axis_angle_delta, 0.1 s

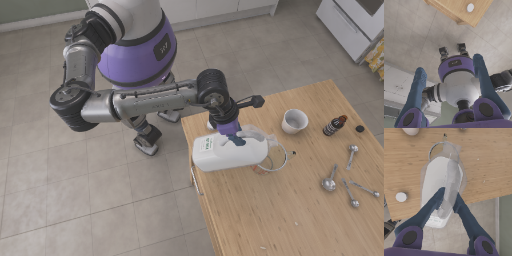R 644 -304 226, 45 8 -89, 41 -90 12, 7. L 379 3 482, 0 0 -100, 0 -100 0, 100. Camera 666 -609 814, -24 40 -88, 87 50 -1

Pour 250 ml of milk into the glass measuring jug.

right position: -0.3 0.1 0.8; rotation: -0.51 0.86 0.04 0.8; gripper: 0.0
left position: -0.2 0.2 0.2; rotation: -0.57 -0.81 -0.10 0.2
